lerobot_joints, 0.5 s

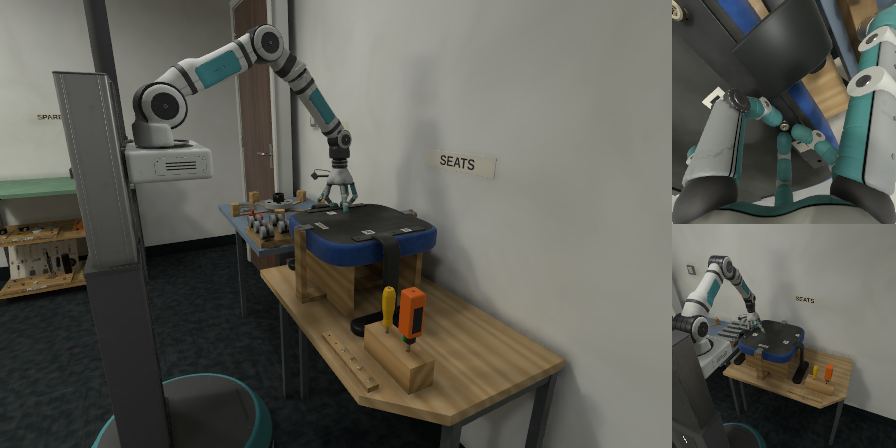R joints -8 53 87 -3 40 11, 651 75 256, 0 -4 -100, 100 0 0, 18, tips 0 -17 133, 110 -36 131, 10 14 132, -10 14 133, -112 -37 130. Torso joints 830. Base. Camera -3 -1123 608, 45 84 -30, 88 -47 1
{"j1.pos": -8.0, "j2.pos": 53.5, "j3.pos": 87.0, "j4.pos": -3.2, "j5.pos": 39.7, "j6.pos": 10.7, "grip.pos": 12, "thumb_x.pos": 0.0, "thumb_y.pos": -17.1, "thumb_z.pos": 132.8, "index_x.pos": 110.5, "index_y.pos": -35.8, "index_z.pos": 131.4, "middle_x.pos": 10.2, "middle_y.pos": 13.6, "middle_z.pos": 132.3, "ring_x.pos": -9.8, "ring_y.pos": 14.1, "ring_z.pos": 132.6, "little_x.pos": -112.1, "little_y.pos": -36.5, "little_z.pos": 129.8, "t1.pos": 830.0, "forward.pos": 0.0, "left.pos": 0.0, "turn_left.pos": 0.0}

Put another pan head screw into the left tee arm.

{"j1.pos": -5.5, "j2.pos": 47.1, "j3.pos": 92.7, "j4.pos": -3.2, "j5.pos": 40.1, "j6.pos": 8.1, "grip.pos": 12, "thumb_x.pos": 0.0, "thumb_y.pos": -17.9, "thumb_z.pos": 132.8, "index_x.pos": 112.9, "index_y.pos": -36.5, "index_z.pos": 129.1, "middle_x.pos": 10.2, "middle_y.pos": 13.8, "middle_z.pos": 132.2, "ring_x.pos": -10.1, "ring_y.pos": 13.5, "ring_z.pos": 132.6, "little_x.pos": -112.1, "little_y.pos": -36.5, "little_z.pos": 129.8, "t1.pos": 830.0, "forward.pos": 0.0, "left.pos": -0.2, "turn_left.pos": 0.0}
